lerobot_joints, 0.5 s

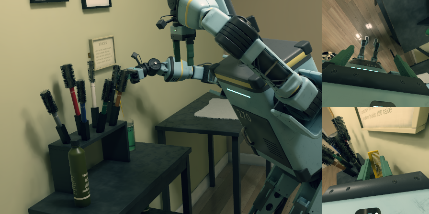R joints 142 108 -103 107 -58 26 -35, 498 -560 357, 96 25 -14, 25 -97 0, 26. L joints 158 6 -80 79 -50 109 -96, 365 -21 493, 0 0 -100, 0 -100 0, 110. Torso joints 405. Camera 890 1307 695, -30 -92 -25, -94 32 -7
{"right_j1.pos": 142.5, "right_j2.pos": 107.9, "right_j3.pos": -102.9, "right_j4.pos": 106.8, "right_j5.pos": -58.5, "right_j6.pos": 26.2, "right_j7.pos": -34.8, "right_grip.pos": 24, "left_j1.pos": 158.3, "left_j2.pos": 6.3, "left_j3.pos": -79.7, "left_j4.pos": 78.9, "left_j5.pos": -50.1, "left_j6.pos": 109.1, "left_j7.pos": -96.4, "left_grip.pos": 100, "t1.pos": 404.8}

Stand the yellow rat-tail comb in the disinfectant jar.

{"right_j1.pos": 150.4, "right_j2.pos": 111.2, "right_j3.pos": -121.0, "right_j4.pos": 106.6, "right_j5.pos": -48.2, "right_j6.pos": 20.3, "right_j7.pos": -53.2, "right_grip.pos": 0, "left_j1.pos": 158.2, "left_j2.pos": 6.3, "left_j3.pos": -79.7, "left_j4.pos": 79.0, "left_j5.pos": -50.1, "left_j6.pos": 109.1, "left_j7.pos": -96.4, "left_grip.pos": 100, "t1.pos": 405.0}
